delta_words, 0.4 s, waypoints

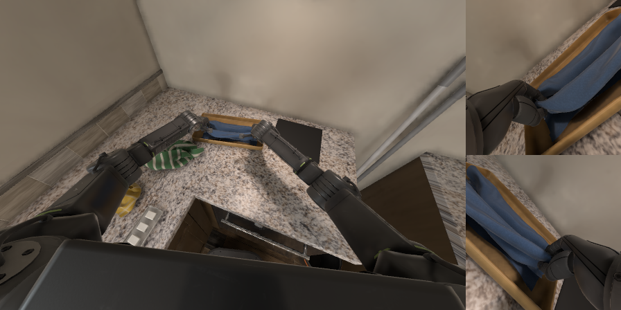R 107 586 525, 0 99 11, 7 -11 99, 0, tips 15 44 100, 20 52 107, 4 47 105, -10 41 102, -23 43 92. L -138 585 570, 2 99 11, -18 11 -98, 0, tips 11 -45 100, 20 -51 106, 2 -52 107, -11 -42 102, -23 -44 91. Base. Head 6 54. Camera 1541, 0 81 58, 100 0 0

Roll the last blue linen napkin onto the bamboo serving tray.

R right 2 down 14 away 9 tipright 1t502520488i496476490m501490495r500500500l500501500 L right 2 down 15 away 9 tipaway 0t506479487i496523490m502514494r500500500l500500500 B500500500
